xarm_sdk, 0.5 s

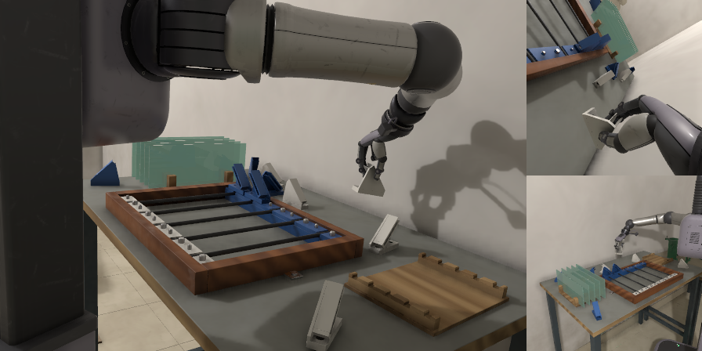R 586 -211 921, 13 -6 -99, 39 92 0, 16, tips 13 25 104, 20 51 105, 5 55 105, -8 35 48. Base. Camera -355 -530 1113, 82 52 -22, 55 -83 7
arm.set_servo_cartesian([585.7, -211.0, 921.1, -179.9, 8.2, 157.2])
arm.set_gripper_position(166)
arm.move_thumb(13.5, 25.0, 104.1)
arm.move_index(19.9, 51.3, 105.0)
arm.move_middle(4.5, 55.5, 105.0)
arm.move_ring(-8.3, 35.2, 47.8)
base.move(0.0, 0.0, 0.0)

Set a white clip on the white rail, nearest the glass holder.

arm.set_servo_cartesian([584.0, -210.1, 922.4, -180.0, 8.2, 157.2])
arm.set_gripper_position(16)
arm.move_thumb(11.8, 30.7, 102.1)
arm.move_index(20.0, 51.3, 105.3)
arm.move_middle(5.5, 50.5, 104.0)
arm.move_ring(-8.2, 35.3, 47.6)
base.move(-76.8, 31.8, -0.1)
